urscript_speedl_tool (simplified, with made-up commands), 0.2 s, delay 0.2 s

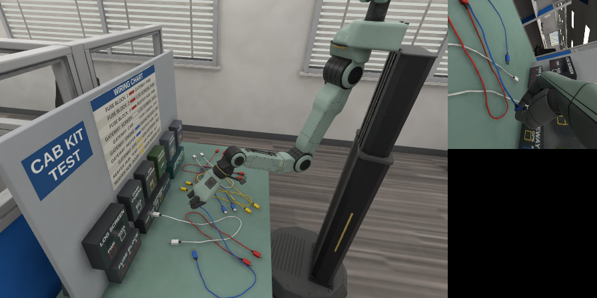R -92 727 732, -50 83 26, -45 1 -89, 0, tips 19 43 148, 21 71 151, 8 54 75, -14 52 67. Base. Camera 816, 2 53 85, 100 -4 0

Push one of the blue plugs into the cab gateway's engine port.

speedl(in_tool([-0.114, -0.170, 0.089, -0.42, -0.05, -0.53]), a=5)
rq_move(255)
set_thumb([0.000, 0.000, 0.000])
set_index([0.000, 0.000, 0.000])
set_middle([0.000, 0.000, 0.000])
set_ring([0.000, 0.000, 0.000])
set_base([0.000, 0.000, 0.00])
